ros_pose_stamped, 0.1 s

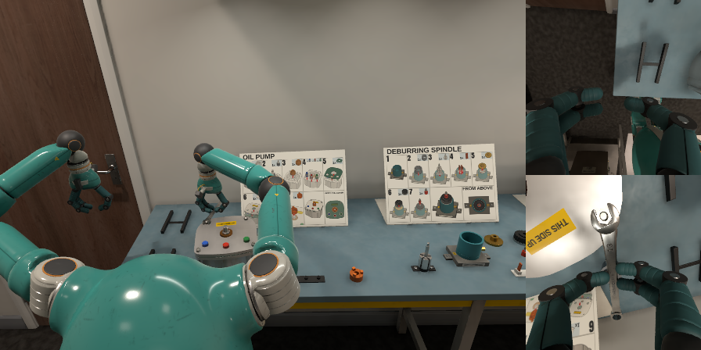R 589 -6 136, 2 0 -100, 28 96 0, 7, tips 0 -13 130, 12 11 131, -12 11 131. L 439 336 251, 1 -1 -100, 0 -100 1, 26, tips 0 22 129, 12 -21 130, -12 -21 131. Base. Camera -464 -270 828, 89 6 -46, 4 -100 -6
right_pose: {position: {x: 0.5895, y: -0.0062, z: 0.1358}, orientation: {x: 0.144, y: 0.989, z: 0.000, w: 0.013}}
right_gripper: {position: 0.0075}
right_thumb: {thumb_x: 0.0000, thumb_y: -0.0134, thumb_z: 0.1303}
right_index: {index_x: 0.0115, index_y: 0.0109, index_z: 0.1313}
right_middle: {middle_x: -0.0115, middle_y: 0.0114, middle_z: 0.1314}
left_pose: {position: {x: 0.4389, y: 0.3357, z: 0.2507}, orientation: {x: 1.000, y: 0.001, z: 0.004, w: 0.006}}
left_gripper: {position: 0.0261}
left_thumb: {thumb_x: 0.0000, thumb_y: 0.0222, thumb_z: 0.1291}
left_index: {index_x: 0.0115, index_y: -0.0209, index_z: 0.1304}
left_middle: {middle_x: -0.0115, middle_y: -0.0211, middle_z: 0.1305}
base: {forward: 0.0000, left: 0.0000, turn_left: 0.000}

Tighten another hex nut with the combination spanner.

right_pose: {position: {x: 0.5895, y: -0.0062, z: 0.1358}, orientation: {x: 0.135, y: 0.991, z: 0.000, w: 0.013}}
right_gripper: {position: 0.0000}
right_thumb: {thumb_x: 0.0000, thumb_y: -0.0050, thumb_z: 0.1249}
right_index: {index_x: 0.0115, index_y: 0.0039, index_z: 0.1276}
right_middle: {middle_x: -0.0115, middle_y: 0.0035, middle_z: 0.1270}
left_pose: {position: {x: 0.4390, y: 0.3352, z: 0.2508}, orientation: {x: 1.000, y: 0.000, z: 0.004, w: 0.006}}
left_thumb: {thumb_x: 0.0000, thumb_y: 0.0222, thumb_z: 0.1290}
left_index: {index_x: 0.0115, index_y: -0.0202, index_z: 0.1307}
left_middle: {middle_x: -0.0115, middle_y: -0.0212, middle_z: 0.1305}
base: {forward: -0.0001, left: 0.0000, turn_left: 0.000}
